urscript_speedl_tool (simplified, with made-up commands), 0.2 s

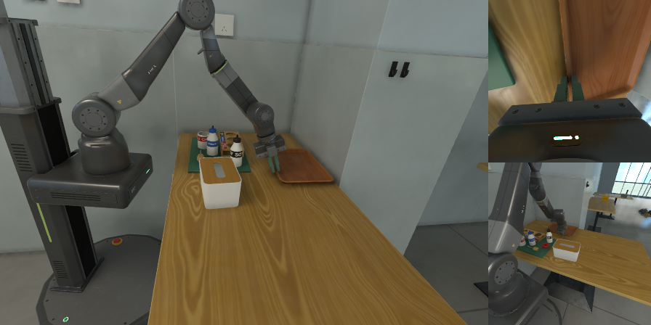R 148 444 879, 34 94 5, 93 -34 15, 9. Base. Camera 469, 3 44 90, 100 -6 0

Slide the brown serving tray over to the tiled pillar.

speedl(in_tool([0.110, 0.001, 0.002, 0.00, 0.00, 0.00]), a=5)
rq_move(255)
set_base([0.000, 0.000, 0.00])
